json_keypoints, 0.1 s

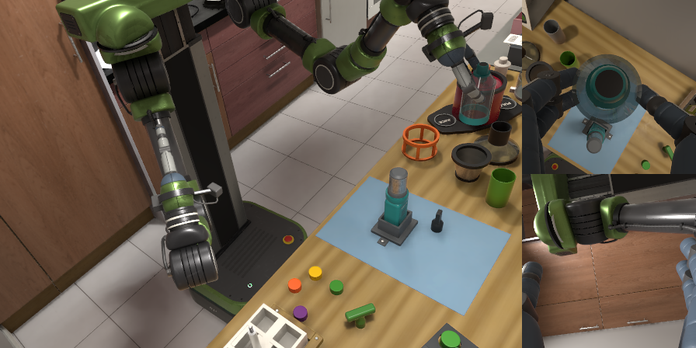R 337 -390 1186, -81 58 -2, -4 -8 -100, 126, tips 0 -75 146, 12 74 147, -12 74 147. L 792 46 1225, 52 23 -82, 40 -92 -1, 48, tips 0 32 145, 12 -34 147, -12 -34 147. Base. Camera 976 -772 1745, -53 53 -66, 79 60 -15
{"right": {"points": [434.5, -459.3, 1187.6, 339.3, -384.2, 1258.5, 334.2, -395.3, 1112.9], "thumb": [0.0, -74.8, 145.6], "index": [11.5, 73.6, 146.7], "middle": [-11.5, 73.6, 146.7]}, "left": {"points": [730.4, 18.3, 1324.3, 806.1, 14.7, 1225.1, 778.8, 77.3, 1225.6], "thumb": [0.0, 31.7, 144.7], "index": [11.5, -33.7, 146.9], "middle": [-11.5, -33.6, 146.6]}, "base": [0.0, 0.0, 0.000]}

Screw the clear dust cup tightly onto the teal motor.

{"right": {"points": [434.3, -459.4, 1187.7, 339.1, -384.3, 1258.5, 333.9, -395.5, 1113.0]}, "left": {"points": [684.0, -11.2, 1365.5, 753.8, 7.8, 1266.1, 722.7, 51.4, 1267.0], "thumb": [0.0, -2.3, 131.1], "index": [11.5, -3.7, 137.9], "middle": [-11.5, -3.7, 137.6]}}
